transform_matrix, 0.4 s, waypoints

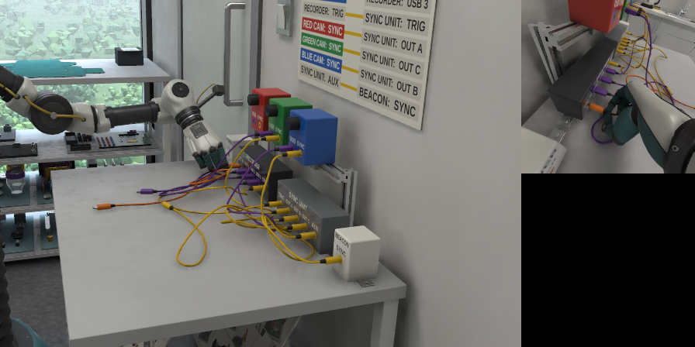R 651 -400 19, 39 -11 -91, -20 -98 3, 0, tips 16 37 106, 19 52 108, 7 45 63, -10 43 56, -22 42 51. Base. Camera -37 -1670 494, 50 81 -31, 85 -52 3
matrix: 0.896 -0.205 0.394 0.651 -0.175 -0.978 -0.110 -0.400 0.408 0.030 -0.913 0.019; gripper: 0.000; thumb: 0.016 0.037 0.106; index: 0.019 0.052 0.108; middle: 0.007 0.045 0.063; ring: -0.010 0.043 0.056; little: -0.022 0.042 0.051
base: 0.000 0.000 0.000

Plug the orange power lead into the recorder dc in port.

matrix: 0.894 -0.212 0.394 0.654 -0.178 -0.977 -0.121 -0.403 0.411 0.038 -0.911 0.024; thumb: 0.018 0.041 0.105; index: 0.020 0.049 0.106; middle: 0.007 0.044 0.065; ring: -0.010 0.042 0.058; little: -0.021 0.041 0.052
base: 0.001 0.000 0.001
